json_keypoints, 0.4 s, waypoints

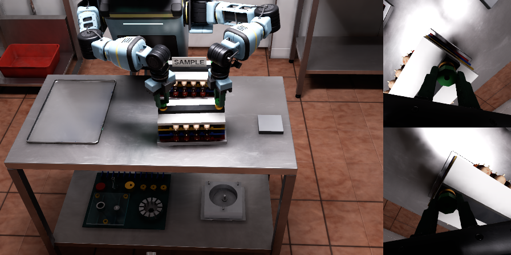R 515 107 164, 0 -1 -100, -71 71 0, 31. L 503 328 165, 1 0 -100, 90 43 1, 31. Base. Camera 1780 315 1228, -72 -6 -69, -5 100 -3
{"right": {"points": [515.1, 107.7, 283.7, 532.8, 89.1, 163.8, 496.7, 125.0, 163.7]}, "left": {"points": [502.7, 327.8, 285.2, 526.3, 338.8, 165.3, 480.5, 316.8, 165.1]}, "base": [0.0, 0.0, 0.000]}

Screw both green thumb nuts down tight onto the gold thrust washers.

{"right": {"points": [515.6, 107.6, 283.7, 511.7, 84.7, 163.7, 518.1, 130.2, 163.6]}, "left": {"points": [503.5, 328.5, 285.1, 524.2, 317.1, 165.2, 483.6, 338.7, 165.0]}, "base": [0.0, 0.1, 0.000]}
